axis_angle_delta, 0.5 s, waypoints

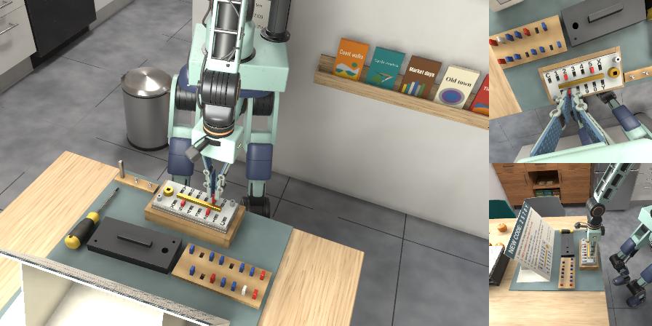R 438 -14 108, 0 0 -100, -34 -94 0, 6. Base. Camera 1155 -16 864, -73 6 -68, 0 100 9

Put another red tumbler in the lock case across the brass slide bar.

position: 0.0 0.0 -1.6; rotation: -0.95 0.33 0.01 0.5; gripper: 0.4
